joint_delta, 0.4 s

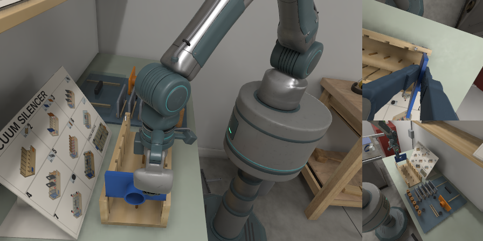R joints -51 41 96 0 43 42, 403 455 169, 0 1 -100, -14 99 1, 8. Torso joints 320. Base. Camera 353 820 621, 2 -81 -58, -98 -12 14

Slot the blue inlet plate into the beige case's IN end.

R500548501500450500492 B500500500
